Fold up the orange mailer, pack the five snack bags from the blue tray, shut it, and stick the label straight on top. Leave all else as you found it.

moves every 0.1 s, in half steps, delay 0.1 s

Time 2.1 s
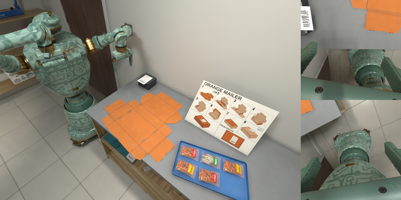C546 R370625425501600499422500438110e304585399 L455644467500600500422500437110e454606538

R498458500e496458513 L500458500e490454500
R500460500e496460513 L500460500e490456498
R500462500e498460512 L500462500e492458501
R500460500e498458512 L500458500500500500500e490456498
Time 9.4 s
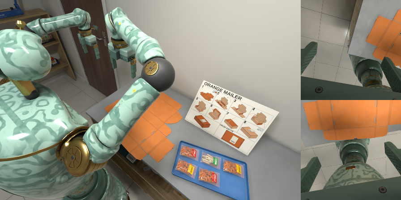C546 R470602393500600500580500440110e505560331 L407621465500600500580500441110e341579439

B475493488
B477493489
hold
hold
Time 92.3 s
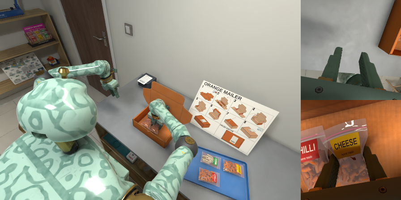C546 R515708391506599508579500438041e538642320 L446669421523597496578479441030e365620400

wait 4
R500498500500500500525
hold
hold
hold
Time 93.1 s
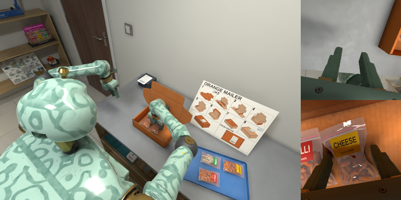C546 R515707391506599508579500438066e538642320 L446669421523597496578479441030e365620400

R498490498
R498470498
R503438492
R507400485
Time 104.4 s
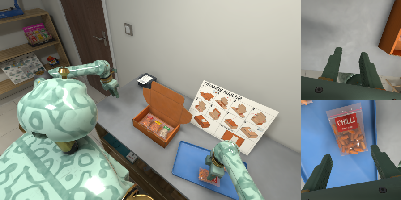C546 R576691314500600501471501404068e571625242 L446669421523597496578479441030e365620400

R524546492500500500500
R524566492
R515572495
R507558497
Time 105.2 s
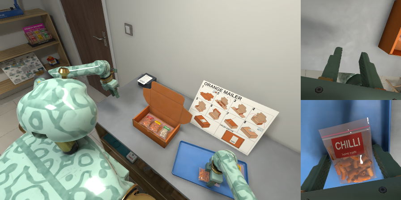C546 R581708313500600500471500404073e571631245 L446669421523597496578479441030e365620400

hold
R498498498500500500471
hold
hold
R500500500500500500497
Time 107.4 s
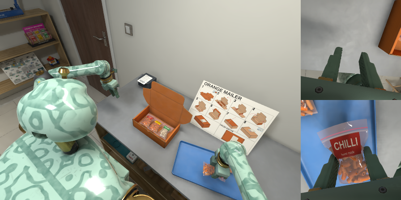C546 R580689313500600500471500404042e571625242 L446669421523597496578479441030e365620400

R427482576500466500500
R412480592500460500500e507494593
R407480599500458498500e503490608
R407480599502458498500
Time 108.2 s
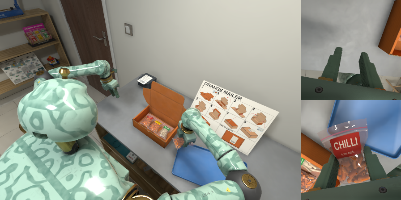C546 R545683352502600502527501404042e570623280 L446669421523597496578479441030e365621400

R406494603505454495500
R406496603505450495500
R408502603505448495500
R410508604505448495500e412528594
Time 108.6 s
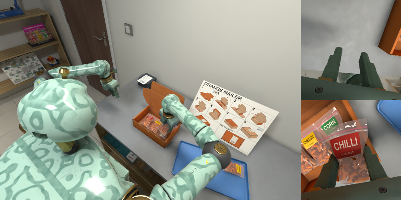C546 R525682374504600504558501419042e558624304 L446669421523597496578479441030e365621400

R417530599505458495500
R427554590505470497500
R454576563
R480582533504496499500
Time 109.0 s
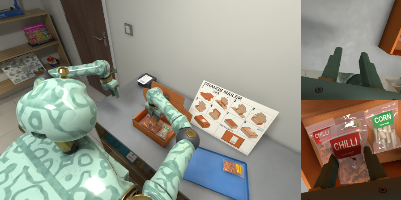C546 R509690394505600507578500438042e538631323 L446669421523597496578479441030e365620400

R498566512
R502542502
R502520500
hold
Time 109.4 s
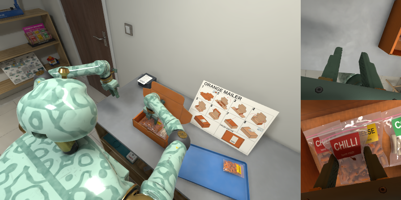C546 R507702396506599508579500438042e531639325 L446669421523597496578479441030e365620400

R502500498500500500500
hold
R500500498500500500524
hold
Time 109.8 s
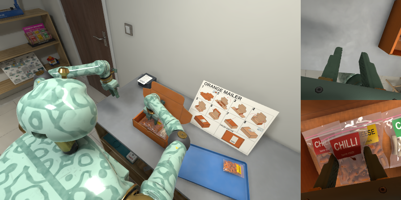C546 R508702396506599508579500438042e531639325 L446669421523597496578479441030e365620400

hold
hold
R500494500
R500478498
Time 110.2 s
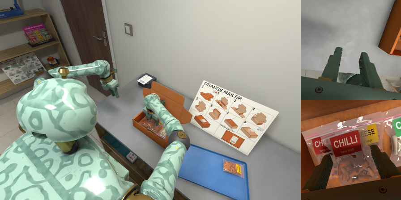C546 R507702396506599508579500438066e531639325 L446669421523597496578479441030e365620400

R503456494
R514424476
R532404457
R561422434
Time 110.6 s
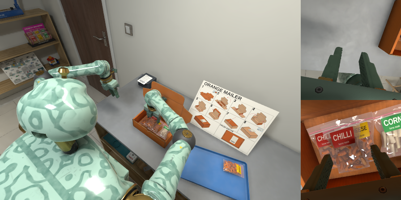C546 R509690393506599509579501438066e535634324 L446669421523597496578479441030e365620400

R588454418496498501500
R605482413
R609492414495498503500
R609496414495498503500
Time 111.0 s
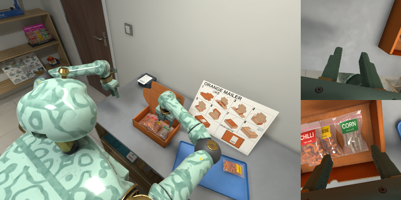C546 R528682377505600508579501439066e553628310 L446669421523597496578479441030e365620400

R609498414493500503500
R613500417493506503500
R616502421495514503500
R617504426495530503500
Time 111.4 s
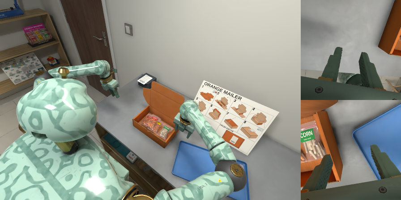C546 R551681360503600505578501437066e566628290 L446669421523597496578479441030e364620400

R620506432495544503500
R621508437495552503500
R621510439495558503500
R619514438497566504500
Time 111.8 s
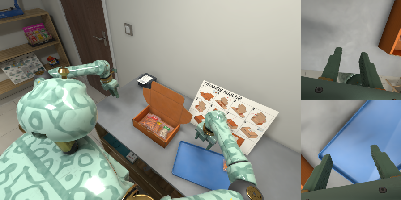C546 R576683345501600501554501416066e571627274 L446669421523597496578479441030e365620400

R619518436498576502500
R617524436498584500500
R610528441500586500500
R588526451500572498500
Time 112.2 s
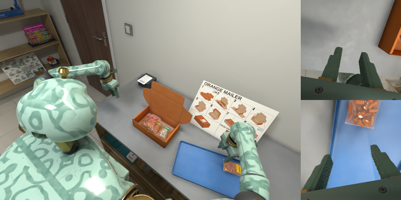C546 R601687332499600500500500400066e572627266 L446669421523597496578479441030e365620400

R563520465500554498500
R532510481500530498500
hold
R500498500
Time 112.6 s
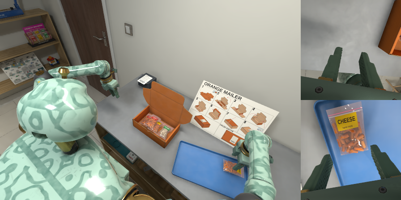C546 R612691326499600501467500406066e572628265 L446669421523597496578479441030e365620400

hold
R502504498500500500507
R514524492500502500500
R525548488
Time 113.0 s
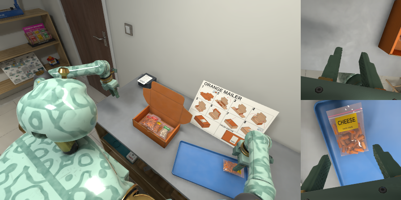C546 R614693325500600501467500406073e572629266 L446669421523597496578479441030e365620400

R523568488500502500500
R516572493
R507556497
R502532498
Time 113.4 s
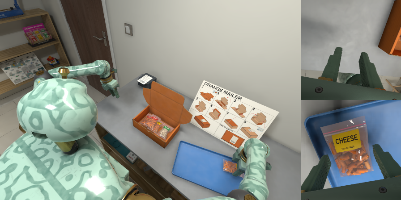C546 R617706323499600500466500406073e571634269 L446669421523597496578479441030e365620400

R498514500
hold
hold
R500498498
R500498498500500500471
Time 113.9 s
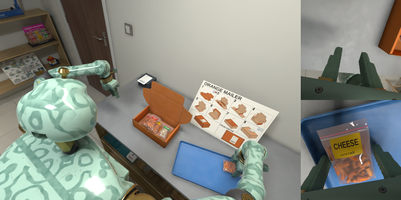C546 R617709323500600500466500406073e571637270 L446669421523597496578479441030e365620400

hold
hold
R500500500500500500497
hold
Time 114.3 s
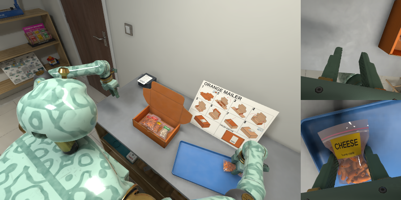C546 R617708323500600500466500406042e571637270 L446669421523597496578479441030e365620400

hold
hold
hold
R498496500
R500490500
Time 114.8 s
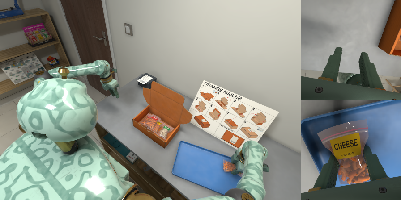C546 R617709323500600500466500406042e571637270 L446669421523597496578479441030e365620400

R500480500
R500456498
R498430498
R498418500
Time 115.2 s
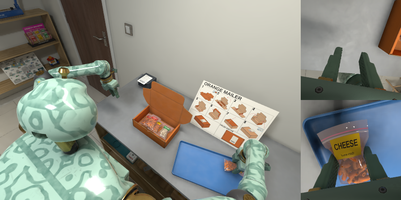C546 R617704323500600500466500406042e571635269 L446669421523597496578479441030e365620400

R498422500
R500450500
hold
hold
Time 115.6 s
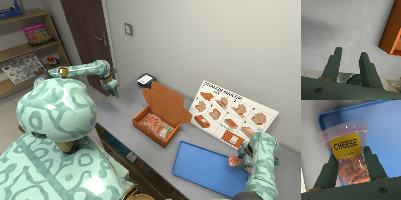C546 R617689323500600501466501406042e572629266 L446669421523597496578479441030e365620400

hold
hold
R467492514500484500500
R433486533500466498500
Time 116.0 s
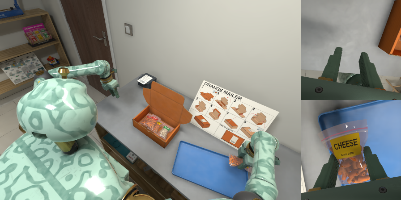C546 R617689324500600500467500406042e572629267 L446669421523597496578479441030e365620400

R402480549500448498500
R383478560500438500500
R374478565500430500500
R372480566500428500500
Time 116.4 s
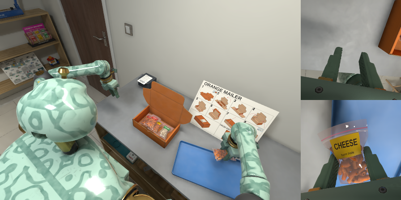C546 R596685335501600500505500400042e573628265 L446669421523597496578479441030e365620400

R368482565502424498500
R368486565503420496500
R370488566503422496500
R371490570503430496500
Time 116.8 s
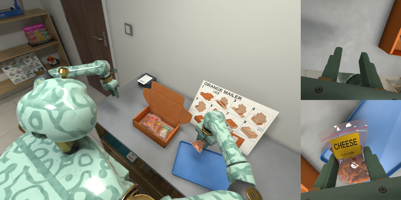C546 R569682349503600502557500418042e571628273 L446669421523597496578479441030e365620400

R377494575503450496500
R380500578505472497500
R381502582505490497500
R385508585505500497500
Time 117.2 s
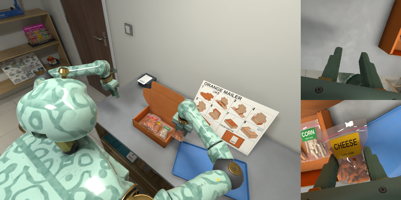C546 R543682365504600505580500440042e565629291 L446669421523597496578479441030e365620400

R397528587506504499500
R414552582
R447574559
R474584534502502498500
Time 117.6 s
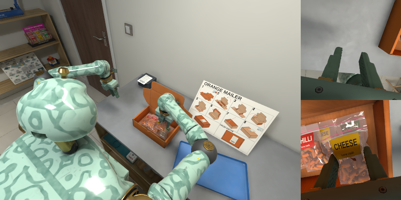C546 R523689383506600507579500439042e552632311 L446669421523597496578479441030e365620400

R494568513
R500542502
R502518498
hold
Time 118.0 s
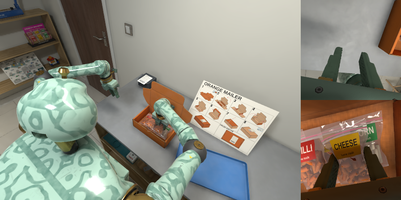C546 R521702385506600508579500439042e545640315 L446669421523597496578479441030e365620400

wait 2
R500500500
R500500500500500500524 L510500492
L528500481500502500500
R501490496 L548500468500504500500
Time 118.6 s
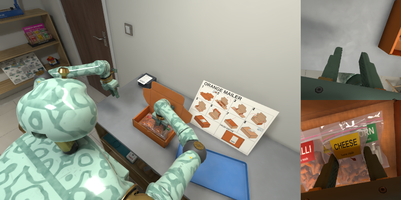C546 R521702386506599508579500438053e545640315 L446669420523597496578479441030e365620400

R501472494502500500500 L566500459500504500500
R503442486 L566500459500504500500
R507410475504500499500 L553498465500504500500
R518402455506500501500 L533498477
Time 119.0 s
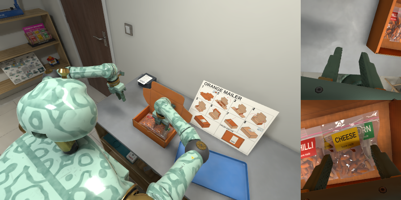C546 R522696384506599509579501438066e548637314 L458669413522597495576479439030e375620404

R537416431507500505500 L514498488
R553436412506498511500
R560450403506498513500
R563458400505498515500
